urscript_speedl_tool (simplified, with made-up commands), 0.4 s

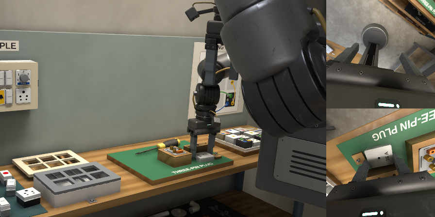R 166 444 1322, 0 100 0, -84 0 -54, 64. L 141 117 884, 0 100 0, 56 0 83, 110. Camera 1344, 2 22 98, 100 -7 0

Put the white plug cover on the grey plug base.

right: speedl(in_tool([0.001, 0.002, -0.037, 0.00, 0.00, -0.04]), a=5)
right: rq_move(117)
left: speedl(in_tool([0.000, 0.000, 0.000, 0.00, 0.00, 0.00]), a=5)
left: rq_move(0)
